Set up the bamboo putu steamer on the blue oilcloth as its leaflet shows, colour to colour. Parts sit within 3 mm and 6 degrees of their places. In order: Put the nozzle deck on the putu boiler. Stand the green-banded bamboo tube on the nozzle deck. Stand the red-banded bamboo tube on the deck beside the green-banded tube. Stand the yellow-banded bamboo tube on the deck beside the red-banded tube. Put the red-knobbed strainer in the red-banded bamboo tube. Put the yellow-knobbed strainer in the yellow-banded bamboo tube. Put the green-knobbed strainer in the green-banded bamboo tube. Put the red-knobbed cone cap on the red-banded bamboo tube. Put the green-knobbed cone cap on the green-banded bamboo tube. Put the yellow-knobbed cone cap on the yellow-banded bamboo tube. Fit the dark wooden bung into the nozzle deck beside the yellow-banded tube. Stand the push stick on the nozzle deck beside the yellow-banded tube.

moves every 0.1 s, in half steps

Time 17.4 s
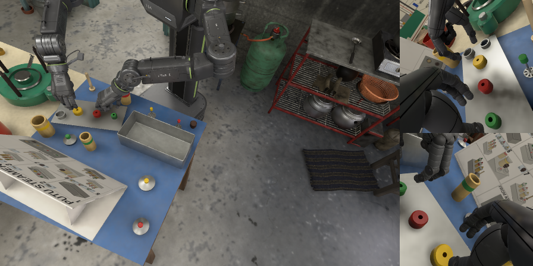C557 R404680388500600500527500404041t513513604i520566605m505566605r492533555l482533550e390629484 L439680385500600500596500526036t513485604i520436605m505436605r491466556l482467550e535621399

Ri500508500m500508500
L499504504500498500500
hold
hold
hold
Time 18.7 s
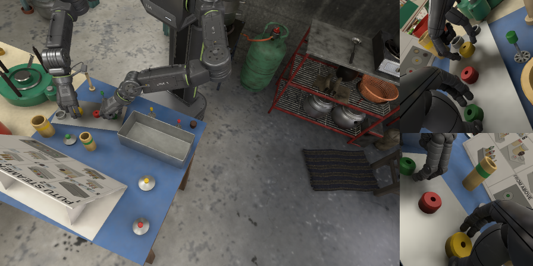C557 R404693388500600500527500404037t513515604i520565605m505565605r492534555l482533550e392637483 L439694385500600500596500527025t513478603i520440605m505441605r492466555l482467550e532626399

Rt500496500 Lt500494499i500504499m500504499l500500499
Rt500503500i500497500m500497500 Lt501488497i499507499m500506498r500500498l500500498
Rt500505500i500495500m500494500 Lt502478493i499512497m500511496
Rt500505500i500495500 Lt502477491i499511497m500511496l501500498
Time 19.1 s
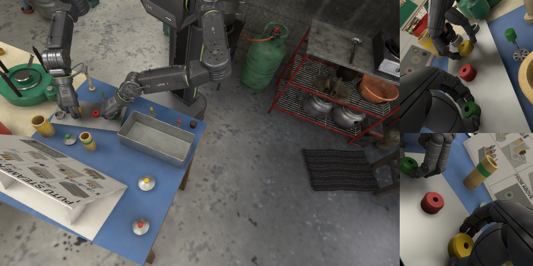C557 R404694387500600500527500404033t512516605i520562605m505562606r492534555l482533550e393637483 L439694385500600500596500527016t513473603i519444604m505444604r492466553l482467548e532626399

Rt500500499i500495500m500494500 Lt503478491i499511497m499512496r500500498l501500498
Rt500499500i500495500m500494500 Lt503478491i499511497m499512496r500500498
Ri500495500m500499499 Lt503477491i498512497m499513496r500500498l500500498
Ri500495500 Lm500513495r500500498l500500498
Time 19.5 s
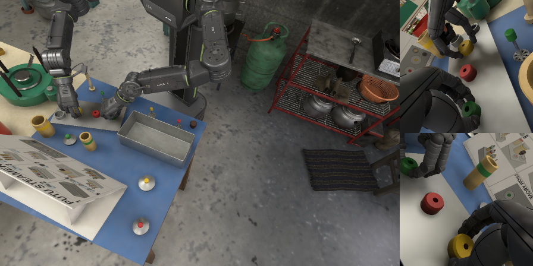C557 R404694387500600500528500404031t512514605i520557606m505559606r492534555l482533550e393637483 L439694385500600500596500527015t513473603i520445604m505445604r492467551l482467546e532626399

Ri500495500 Lt502479492i498511497m500512496r500500498
Rt501511498i500496498m500493498 Lt503476490i499512496m500513495r500500498l500500498
Rt502519496i499492497m500489497r500500497l501500498 Lr500499498l500499498
Rt502524494i498491497m499488497 Lm500513494
Rt502522495 Lt503480492i498510497m500511495
Rt502522494i499490497r500500498l501500498 Lr499499499l500499499
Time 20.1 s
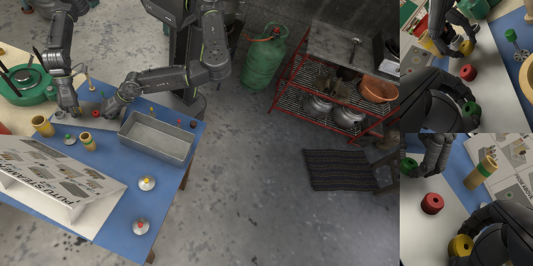C557 R404694388500600500528500404027t512517604i520555605m505558605r492534552l483533547e393637483 L439694385500600500596500527015t513473603i520445605m505445605r492465547l482466543e532626399

Rt502523494m500488496r500500498
Rt502526492i499488496m500487495r500500498l500500498
Rt502524493i498489497r500500498l500500498
Rt502521494i498491497m500488496r500500498 Lt502484495i498508498m500509497r500499500
Rr500500498l500500498
R501496503i498490497r500501498 L499496502
R501492503 L499492502t502484494m499509496
R501486503 L499486502
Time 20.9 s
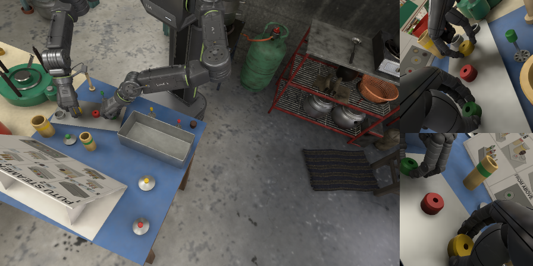C557 R404694387500600500528500404027t513517604i520555605m506558605r492534548l482533544e393637483 L439694385500600500596500527016t513473604i519445605m505445605r491464547l482465542e532626399

R499480504 L501480503
R501474506t502524493i499489497m499487495r500501499l500501499e497482498 L501476503t502481493i499510497m500511496
R501474506t502527492i499487496m499485494 L502476504t503478491i499511496m500512495
R502476504t503530490i498486495m499484493 L501480503t503476489i498513495m500513494
